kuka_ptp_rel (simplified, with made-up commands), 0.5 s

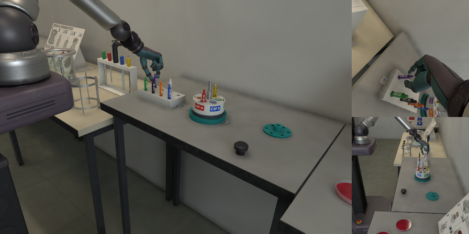R joints -47 58 -46 98 16 7 12, 619 46 79, 0 -34 -94, 99 -10 4, 10, tips 15 29 124, 15 65 125, 6 43 74, -10 40 66, -22 39 60. Torso joints 753. Base. Camera -222 -680 422, 73 53 -43, 59 -80 2

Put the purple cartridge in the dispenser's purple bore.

PTP_REL {A1 0.19, A2 0.20, A3 0.12, A4 -0.22, A5 0.01, A6 -0.04, A7 0.02}
GRIP(1.5)
SET_thumb({thumb_x -0.7, thumb_y 6.5, thumb_z -0.4})
SET_index({index_x 0.6, index_y -7.1, index_z 0.3})
